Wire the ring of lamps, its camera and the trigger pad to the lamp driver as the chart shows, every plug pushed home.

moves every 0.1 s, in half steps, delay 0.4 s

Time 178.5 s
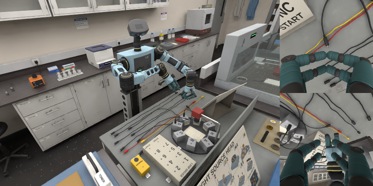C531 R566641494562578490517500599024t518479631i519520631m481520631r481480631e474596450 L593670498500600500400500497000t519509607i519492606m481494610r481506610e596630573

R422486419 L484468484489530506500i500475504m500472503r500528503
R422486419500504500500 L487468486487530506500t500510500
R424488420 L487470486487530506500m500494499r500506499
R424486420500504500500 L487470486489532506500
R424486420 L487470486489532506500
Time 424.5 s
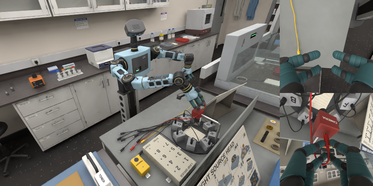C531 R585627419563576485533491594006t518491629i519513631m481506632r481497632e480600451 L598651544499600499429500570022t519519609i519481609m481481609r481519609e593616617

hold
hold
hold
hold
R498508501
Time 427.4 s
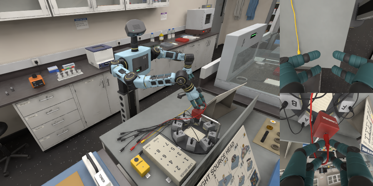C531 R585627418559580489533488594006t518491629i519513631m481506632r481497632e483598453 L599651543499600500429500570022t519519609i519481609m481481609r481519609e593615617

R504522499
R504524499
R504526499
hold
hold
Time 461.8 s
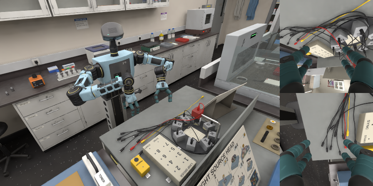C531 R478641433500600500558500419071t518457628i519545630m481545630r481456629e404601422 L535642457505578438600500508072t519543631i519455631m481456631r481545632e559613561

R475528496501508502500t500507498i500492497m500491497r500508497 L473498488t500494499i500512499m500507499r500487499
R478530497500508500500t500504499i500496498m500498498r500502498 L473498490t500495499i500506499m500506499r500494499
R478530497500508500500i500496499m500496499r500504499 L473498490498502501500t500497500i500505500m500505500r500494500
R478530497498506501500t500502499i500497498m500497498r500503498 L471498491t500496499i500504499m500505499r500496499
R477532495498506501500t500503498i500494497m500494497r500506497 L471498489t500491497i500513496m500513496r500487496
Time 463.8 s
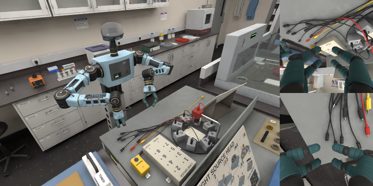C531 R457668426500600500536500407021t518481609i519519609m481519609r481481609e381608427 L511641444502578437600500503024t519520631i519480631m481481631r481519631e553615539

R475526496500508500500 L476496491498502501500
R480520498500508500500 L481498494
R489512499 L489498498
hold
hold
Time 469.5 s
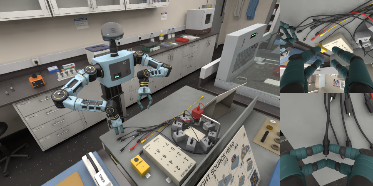C531 R457682427518598502525498403007t518488607i519511608m481505607r481494607e374610430 L502640439501578437600500502024t519520631i519480631m481481631r481519631e549616532

R533470504506506456500
R535470503506506456500
R534470501506504456500
R534470501506504456500
R537472502506506456500
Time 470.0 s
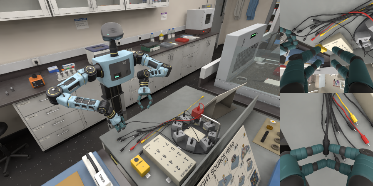C531 R465673427552585505518495402007t518488607i519511608m481505607r481494607e364605435 L502640440501578437600500502024t519520631i519480631m481481631r481519631e549616532

R541476503506506456500
R549480502504506456500
R558482502504506456500
R564486502504506456500
R568490502504506456500
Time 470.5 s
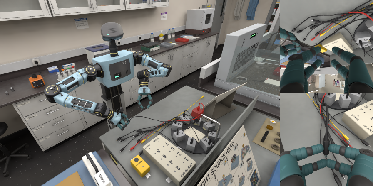C531 R473667427575565507513495401007t518488607i519511608m481505607r481494607e361604437 L502640440501578437600500502024t519520631i519480631m481481631r481519631e549616532

R570492502504506456500
R570492502506508456500
R567490498506508456500
R564490497506508456500
R564492497504508463500
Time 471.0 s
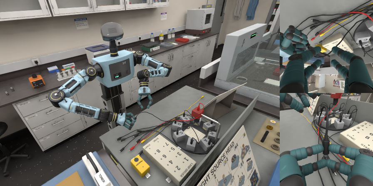C531 R489663427594533506508496400007t518488607i519511608m481505607r481494607e367619437 L502640439501578437600500502024t519520631i519480631m481481631r481519631e549616532

R559496501503506472500
R541496503502504482500
R521496506
R506498504
hold
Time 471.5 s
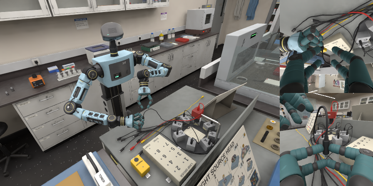C531 R503661426600506503503499400007t518488607i519511608m481505607r481494607e375643448 L502640440501578437600500502024t519520631i519480631m481481631r481519631e549616532

hold
hold
L504510486501500502500
Rt500506497i500490492 L504520469502500506500
L505526458503500508500
L504526456501500508500
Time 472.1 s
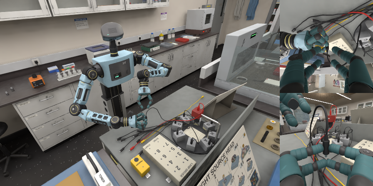C531 R507660426600500501501500400007t518488607i519511608m481505607r481494607e381649453 L502640440501578437600500502024t519520631i519480631m481481631r481519631e549616532

L504524461500500506500
L501520466500500506500
L501516472
L501512477
L499510479
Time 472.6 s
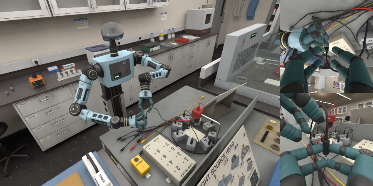C531 R507660426600500501501500400007t518488607i519511607m481505607r481494607e381649453 L503645432498579438600504502024t519520631i519480631m481481631r481519631e546617529

L498510482
L500506487
hold
hold
hold
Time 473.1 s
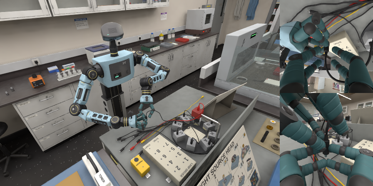C531 R507660426600500501501500400007t518488608i519511607m481505607r481494607e381649453 L503649425496579438600507502024t519520631i519480631m481481631r481519631e542618525

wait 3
Lt500496500i500505500m500504500r500495500
hold
Lt500496500i500505500m500504500r500495500
Lt500496500i500505500m500504500r500495500
Lt500496500i500505500m500504500r500495500
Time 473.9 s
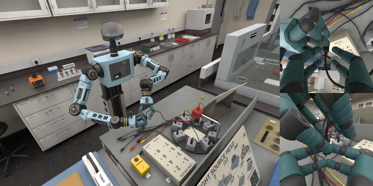C531 R507660426600500501501500400007t518488608i519511607m481505607r481494607e381649453 L503650423496579438600507502023t519520631i519480631m481481631r481519631e541618524

Lt500496500i500505500m500504500r500495500
Lt500498500i500499500m500504500r500495500
Lt500501500m500504500r500495500
Lm500504500r500495500
Lm500504500r500495500
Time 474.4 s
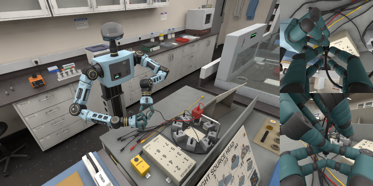C531 R507660426600500501501500400007t518488608i519511607m481505607r481494607e381649453 L503650423496579438600507502010t519513631i519487632m481487631r481511631e541618524

Li500501500m500504500r500495500
Lm500505500r500494500
Lm500506500
Lm500507499
Lm500508498
Lt500490496i500517493m500518490r500480489
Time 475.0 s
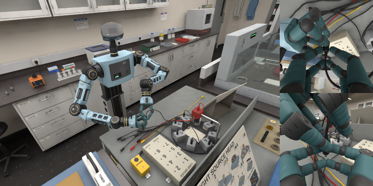C531 R507660426600500501501500400007t518488608i519511607m481505607r481494607e381649453 L504650423496579438600507502013t519514631i519485631m481492631r481505632e541618524

Rt500507495i500490493 Lt500480490i500531482m500532478r500466476
Lt500474485i500539472m500540467r500458464
hold
L499498504
hold
hold
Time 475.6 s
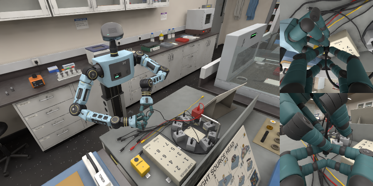C531 R507660426600500501501500400007t518488608i519511607m481505607r481494607e381649453 L503650423496578438600507502007t519512630i519488631m481494632r481504633e541618524

Rt500504498i500495497m500495497r500505497
Rt500500501i500501500m500501500r500501500
Rt500498500i500502500m500502500r500498500
Rt500496499i500504499m500504499r500496499
Rt500493500i500507500m500511500r500489500
Rt500492501i500506501r500490501
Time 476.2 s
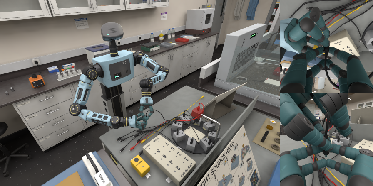C531 R507660426600500501501500400008t518488608i519511608m481505607r481494607e381649453 L503650423496578438600507502006t519511629i519489631m481495632r481504633e541618524

Rt500496501i500503501m500508501r500492501
Rt500501501i500501501m500504501r500496501
hold
hold
Rm500501501r500499501
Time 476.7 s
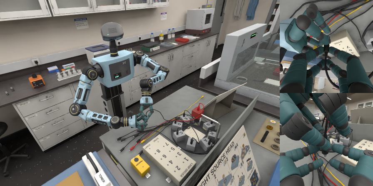C531 R507660426600500501501500400023t518479609i519518608m481516608r481484608e381649453 L503650423496578438600507502006t519511629i519489631m481495632r481504633e541618524

hold
R499500503
R499506503 L501492502
R497510503 L501488502
R492514503 L501484504
R480514505 L499484504
R468510505 L499480504
R450504502e469502532 L499480503
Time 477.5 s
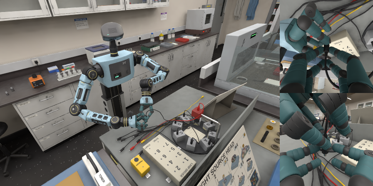C531 R507661426600500501501500400021t518481609i519519609m481519609r481481609e381649453 L503649423496579438600507502006t519511629i519489631m481495632r481504633e541618524

R431498502 L499478503
R429492501496498508500 L509482490499500498500
R441480501492492520500 L526490470498496494500
R455472498487488530500 L543496452499494490500
R463468498487486536500 L550500443498494488500
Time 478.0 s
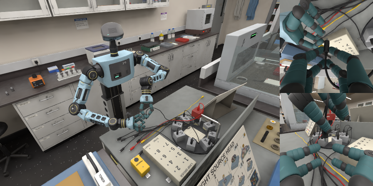C531 R501663426600500501501500400021t518481609i519519609m481519609r481481609e377650457 L503646423496578438600507502006t519511629i519489631m481495632r481504633e542617524

R463466498486484539500 L543498452497494491500
R461466498486484541500 L525496475
R461464498486484541500 L509496495
R461464498486486539500
R461464496486486539500
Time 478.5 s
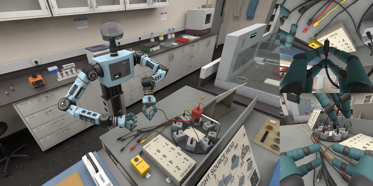C531 R488660426598516507508494400021t518481609i519519609m481519609r481481609e364635450 L510644416501579438600502504006t519511629i519489631m481495632r481504633e539613520

R461464496486486539500
R463464496486486541500
R463464496484484541500
R465462497484484541500
R465462497486484541500
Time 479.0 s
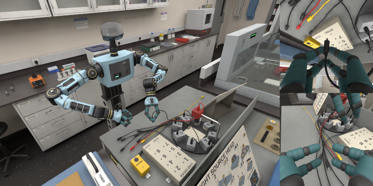C531 R479652425586549514523487404021t518481609i519519609m481519609r481481609e360606439 L513643412504578437600500506006t519511629i519489631m481495632r481504633e537612518

R465462497486486541500
R465460497486486541500
R465460497486484541500
R468460498486484541500
R468460498486484541500
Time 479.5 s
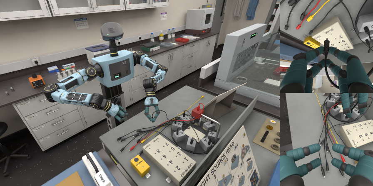C531 R470645423567573515537485408021t518481609i519519609m481519609r481481609e361604438 L513643412504578437600500506006t519511629i519489631m481495632r481504633e537613518

R468460500486484541500e557512468
R468460500486484541500e557502468
R468460500486484541500
R468458500486484541500
R470458500486484541500e552478474
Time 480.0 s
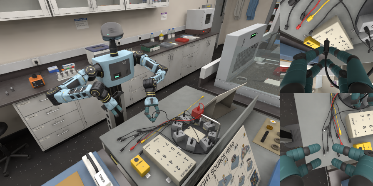C531 R461637421540591511551488415021t518481609i519519609m481519609r481481609e368607433 L513643412504578437600500506006t519511629i519489631m481495632r481504633e537613518

R477466501488486534500e542472480
R487480504494490521500
R496492506
hold
hold
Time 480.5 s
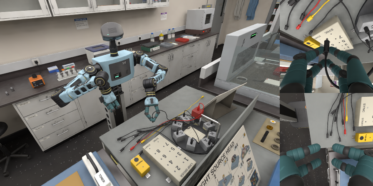C531 R453628420510599503562496422021t518481609i519519609m481519609r481481609e379606427 L513643412504578437600500506006t519511629i519489631m481495632r481504633e537613518

hold
R501498504
hold
L501500504
hold
hold
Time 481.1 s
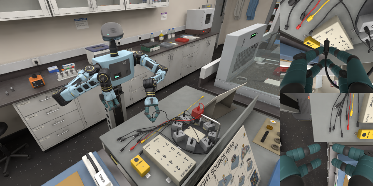C531 R451626419500600501566500425021t518481609i519519609m481519609r481481609e382603426 L513643412504578437600500506006t519511629i519489631m481495632r481504633e537613518

L501498504
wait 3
L503498508
L508498510 B500498498
L513498513500498500500e509496508 B501496496
L514498516e514492510 B501495495
L519500519500498500500e518496515 B501495494
L525500525500496500500e519504519 B502494492
R502498506498500501500 L529498530500496500500e522502522 B502492491
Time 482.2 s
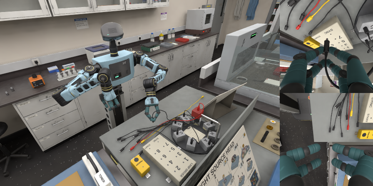C531 R451626419500600501566500425021t518481609i519519609m481519609r481481609e382603426 L513644412504578437600500506006t519511629i519489631m481495632r481504633e538613518

R501498504 L534498533500496500500e524506526 B502491490
L537500536502494499500e527504531 B502490489
L541500541502494499500 B502489488
L546500543500494500500 B502488487
L549498545500494500500 B503487486
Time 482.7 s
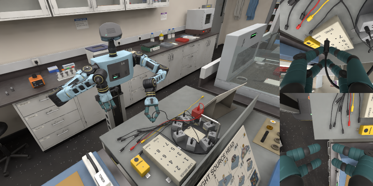C531 R445626416500600500563500423021t518481609i519519609m481519609r481481609e375603424 L513643412504577437600500505006t519511629i519489631m481495632r481504633e540613516

L552498548500492500500 B503486485
L555500549500492500500 B503485484
L558500552500492500500 B503485483
L558500554502492499500 B503485483
L561498555502492499500 B503485483
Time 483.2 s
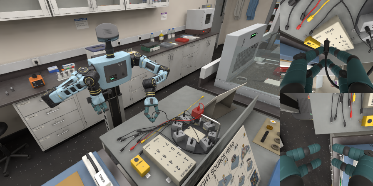C531 R435626411500600500560500420021t518481609i519519609m481519609r481481609e367603422 L512643412504577437600500505006t519511629i519489631m481495632r481504633e542614515

L562498557500492500500 B504484482
L564500557500492500500 B504484482
L564500557500490500500 B503483482
L562500557502490499500 B503483482
L560498558502490499500 B503484482
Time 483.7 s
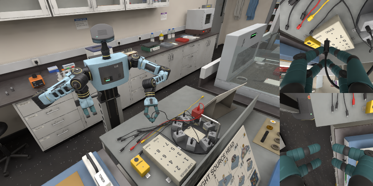C531 R422626405500600500555500416021t518481609i519519609m481519609r481481609e354603421 L512643411504578437600499505006t519511629i519489631m481495632r481504633e543614514

L561498555500492500500 B503485482
L563498555500492500500 B503484483
L560500553501492502500 B504484483
L557500550502492499500 B504485484
L555500549502492499500 B503486484
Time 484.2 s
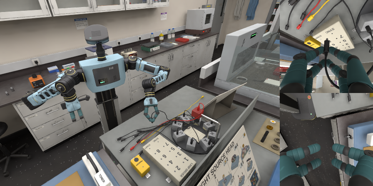C531 R406626399500600500549500413021t518481609i519519609m481519609r481481609e340603419 L512644411504578437600499505006t519511629i519489631m481495632r481504633e542614515

L552500548500492500500 B502487485
L550498547500494500500 B502488486
L546498543500494500500 B503488487
L543500540502494499500 B503489488
L539500533500494500500 B502490489
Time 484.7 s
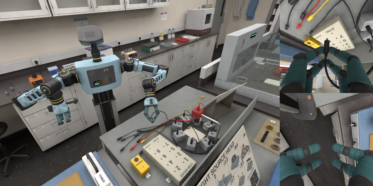C531 R392626394500600500543500410021t518481609i519519609m481519609r481481609e327603419 L512644411504578437600499505006t519511629i519489631m481495632r481504633e539611516

L536500530 B502491490
L529498530500496500500 B502492492
L526498527 B501494493
L522500522502496499500 B501495494
L518500517 B501496495
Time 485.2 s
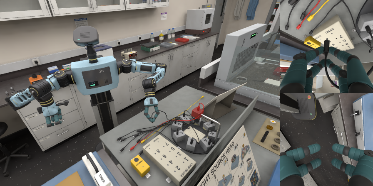C531 R381626391500600500538500408021t518481609i519519609m481519609r481481609e317603420 L512644411504578437600499505006t519511629i519489631m481495632r481504633e536607518

L510500511 B500497497
L506498506
hold
hold
hold
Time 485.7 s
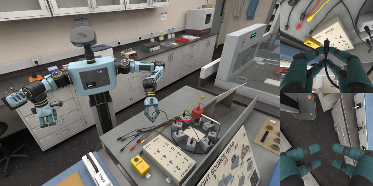C531 R375626391500600500536500407021t518481609i519519609m481519609r481481609e312603420 L513644412504578437600499505006t519511629i519489631m481495632r481504633e533605519

hold
hold
hold
L503498465
L507500428500498500500
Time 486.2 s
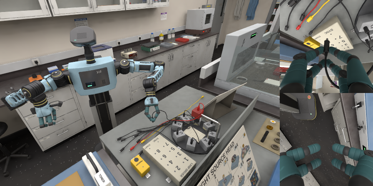C531 R374626391500600500536500407021t518481609i519519609m481519609r481481609e312603420 L513643412504578438600499505006t519511629i519489631m481495632r481504633e533604520

L509504402
L510508397500496500500
L510512397497496499500
L508514400497496499500
L507518403497496499500
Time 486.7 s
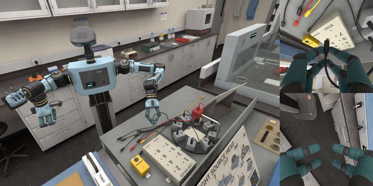C531 R374626391500600500536500407021t518481609i519519609m481519609r481481609e312603420 L514644404504578438600500506006t519511629i519489631m481495632r481504633e533607514

L510522404497496499500
L509536408497496499500
L508546419
L504536448
L501518478497498499500
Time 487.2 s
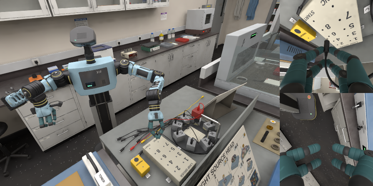C531 R374626391500600500536500407021t518481609i519519609m481519609r481481609e311603420 L517648378505578438600500508006t519511629i519489631m481495632r481504633e525614488

hold
hold
hold
hold
hold
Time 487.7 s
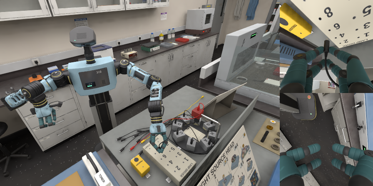C531 R374626390500600500536500407021t518481609i519519609m481519609r481481609e311603420 L518654367506578438600500510006t519511629i519489631m481495632r481504633e519616478

L498498501
L498498501
hold
hold
hold
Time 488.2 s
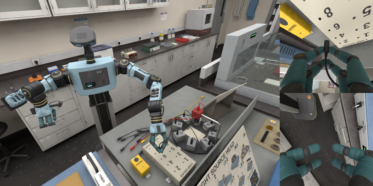C531 R374626390500600500536500407021t518481609i519519609m481519609r481481609e311603420 L519655367506578437599500510006t519511629i519489631m481495632r481504633e519616478

hold
L506516504499500503500
L511532507496500508500
L515540508496500508500
L514536504496500508500
L510528499
L503520495
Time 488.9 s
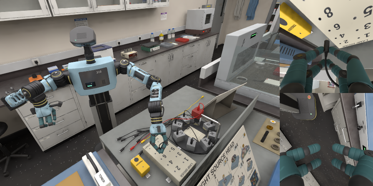C531 R374626390500600500536500407021t518481609i519519609m481519609r481481609e311603420 L519656367506577437599501510006t519511629i519489631m481495632r481504633e519617478

L500514494
L498508494
L500506494
L500504494
L500504494
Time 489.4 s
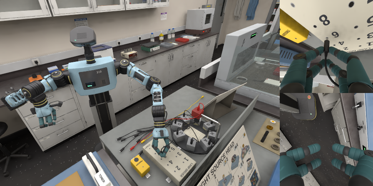C531 R374626390500600500536500407021t518481609i519519609m481519609r481481609e311603420 L521663366502576435599505510006t519511629i519489631m481495632r481504633e518620479

L498504494
L499506498
L501506502
L499508504
L499508504
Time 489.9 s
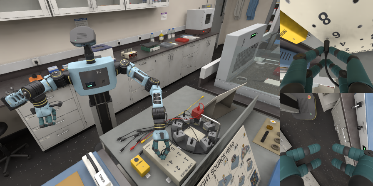C531 R374626390500600500536500407021t518481609i519519609m481519609r481481609e311603420 L521665364502576435599505510006t519511629i519489631m481495632r481504633e517620477

L499508504
L499508504
hold
hold
L501506504
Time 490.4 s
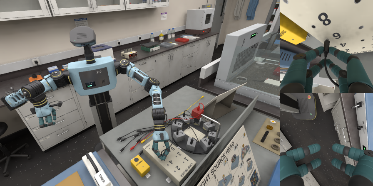C531 R374626391500600500536500407021t518481609i519519609m481519609r481481609e311603420 L521666364503576435599505510006t518511629i519489631m481495632r481504633e516621476

hold
hold
L501510502
L500514500
L500520500e496500493
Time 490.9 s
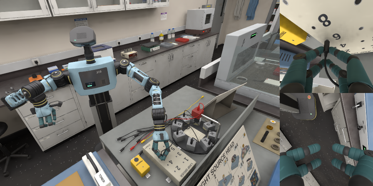C531 R374626390500600500536500407021t518481609i519519609m481519609r481481609e312603420 L521666364503576435599505510006t518511629i519489631m481495632r481504633e516621477

L502522499
L503522501
L503518501
L501508504
L500504506
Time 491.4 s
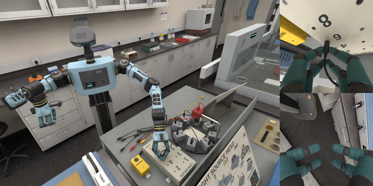C531 R374626391500600500536500407021t518481609i519519609m481519609r481481609e312603420 L521667364503576435599505510006t518511629i519489631m481495632r481504633e516621476

L500498506
L500494506
L500492506
hold
L499494504
